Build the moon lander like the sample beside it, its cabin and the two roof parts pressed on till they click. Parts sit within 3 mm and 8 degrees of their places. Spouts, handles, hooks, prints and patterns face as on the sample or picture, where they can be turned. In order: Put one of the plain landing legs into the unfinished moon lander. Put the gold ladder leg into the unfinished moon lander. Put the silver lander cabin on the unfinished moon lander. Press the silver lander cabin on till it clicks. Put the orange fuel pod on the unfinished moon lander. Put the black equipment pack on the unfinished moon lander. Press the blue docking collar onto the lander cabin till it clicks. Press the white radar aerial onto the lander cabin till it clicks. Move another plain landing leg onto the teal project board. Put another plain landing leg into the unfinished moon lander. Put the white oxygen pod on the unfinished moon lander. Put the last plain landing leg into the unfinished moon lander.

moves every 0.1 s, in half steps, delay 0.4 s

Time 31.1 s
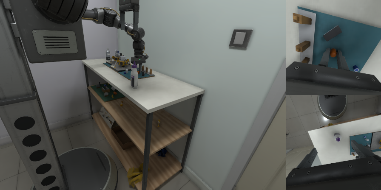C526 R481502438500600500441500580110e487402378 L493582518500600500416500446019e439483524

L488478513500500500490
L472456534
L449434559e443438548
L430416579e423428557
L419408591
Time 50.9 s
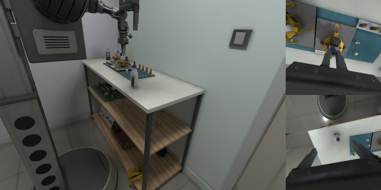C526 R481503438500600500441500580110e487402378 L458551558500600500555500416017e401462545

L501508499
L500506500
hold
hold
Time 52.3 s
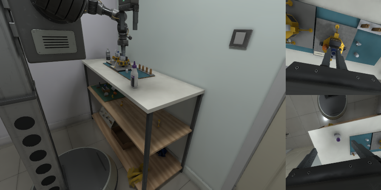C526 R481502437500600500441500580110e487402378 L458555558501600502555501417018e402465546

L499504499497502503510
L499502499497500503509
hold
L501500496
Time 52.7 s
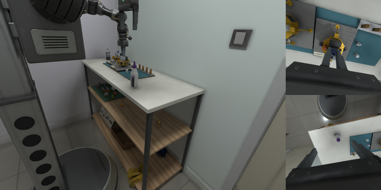C526 R481502437500600500441500580110e487402378 L458555558501600501555501417017e402465546

L501498496
L501486499
L503470500
L511454491500502500500
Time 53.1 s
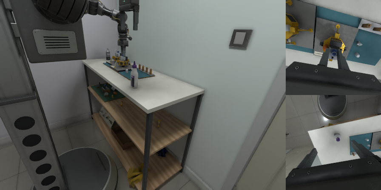C526 R481502438500600500441500580110e487402378 L458555558500600500555500417026e402464546

L522450476500504500513
L538470459500506500500
L553502445500508500500
L561548439500510500500
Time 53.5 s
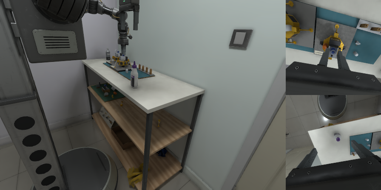C526 R481502438500600500441500580110e487402378 L459550558500600500555500416026e402461545

L563584441500510500500
L560604441500510500500e574560473
L556602445500508500500e568562470
L538578459e550548475
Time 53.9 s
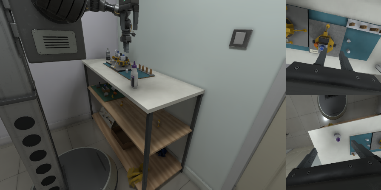C526 R481502438500600500441500580110e487402378 L468549548500600501550500413039e410461541

L522550476500504500500
L510520493
hold
hold
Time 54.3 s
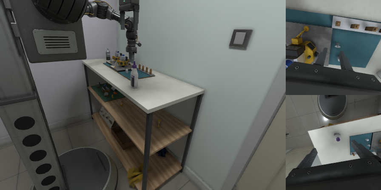C526 R481503438500600500441500580110e487402378 L479569537499600500545501411039e424473536

hold
hold
L499504499
L499512499
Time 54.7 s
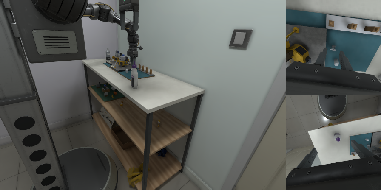C526 R481502438500600500441500580110e487402378 L480572536499600500544501410039e426475535

L499524499
L499532499
L499528499
L500518500501500499475
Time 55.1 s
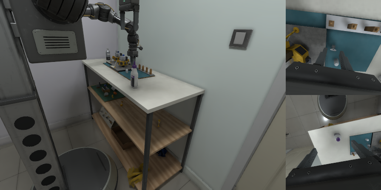C526 R481503438500600500441500580110e487402378 L480573536499600500544501410039e426476535

hold
L499502499
L499500499
hold
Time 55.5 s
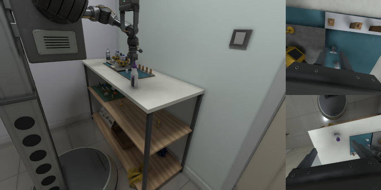C526 R481503438500600500441500580110e487402378 L480578536500600501544501410039e426479535

hold
L500498500
L500484500500500500490
L496464502
L485432511499498499500
L467408524499496499500
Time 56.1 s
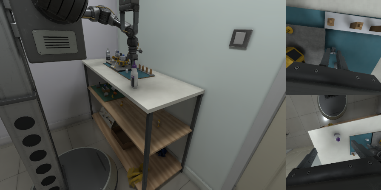C526 R481503438500600500441500580110e487402378 L480578535500600501544501410021e426479535

L440392542500492500500
L418392557499490501500
L408392565499488501500
L409404563499488501500
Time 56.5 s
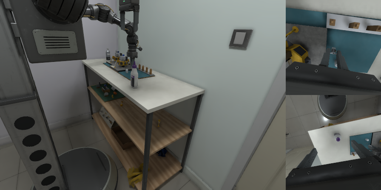C526 R482503438500600500441500580110e487402378 L478569537501600501545500411021e420471538

L427442550500490503500
L450486533500494503500
L475518518e480504507
L493530507500498500500
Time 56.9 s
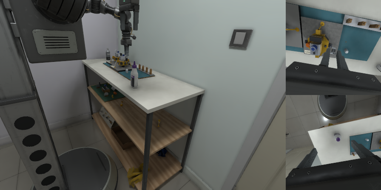C526 R481503438500600500441500580110e487402378 L462547548501600500551500414021e401458545

L499522501
L500510500
hold
hold
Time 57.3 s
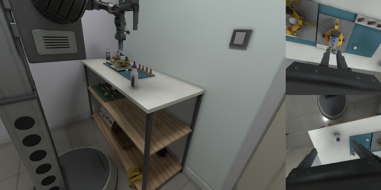C526 R481503438500600500441500580110e487402378 L453544555500600500555500416021e395458546

hold
L500502500
L500506500
L500510500500502500500
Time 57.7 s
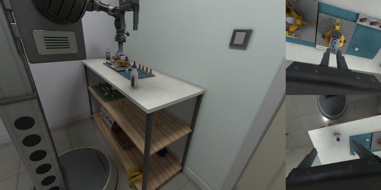C526 R481502438500600500441500580110e487402378 L453546555500600500555500417021e395459547

L500510500
L500510500
L500508500
L500508500
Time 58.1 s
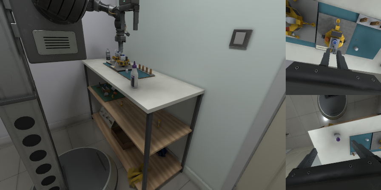C526 R481503438500600500441500580110e487402378 L453547555500600500555500416021e395460547

L500508500
L500506500
hold
hold
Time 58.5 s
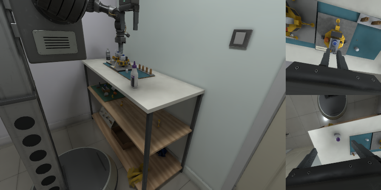C526 R481503438500600500441500580110e487402378 L453549555500600500554500416021e396461547

L500506500
L500512500
L500522500
L500532500
L499538499
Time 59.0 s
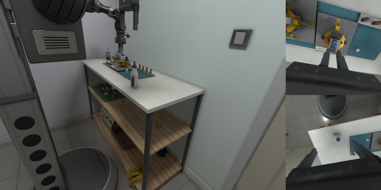C526 R481503438500600500441500580110e487402378 L453550555500600500554500416021e396461547

L499540499
L499542499
hold
hold
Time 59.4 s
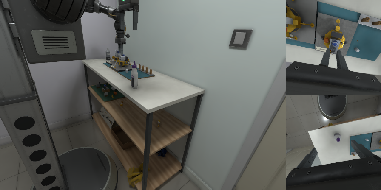C526 R481502437500600500441500580110e487402378 L453550555501600502555501416021e396462547

R507498507500502500500 L499520499
R513492507501506501500e519506488 L499504499497500503510
R527478506506518505500e547516470 L499502499
R543464504509528511460e559520454 L501500499
R559456500514538518460e561522442 L501492496
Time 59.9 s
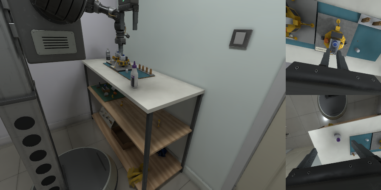C526 R481502437500600500441500580110e487402378 L453551555501600502555501416021e396462547

R570458504517542523460e562526438 L500484494
R575466509517542529460e568538440 L498470493500500497500
R577478514516540536460e570550447 L498456490498500493500
R580490514515536540460 L498442482495502490500
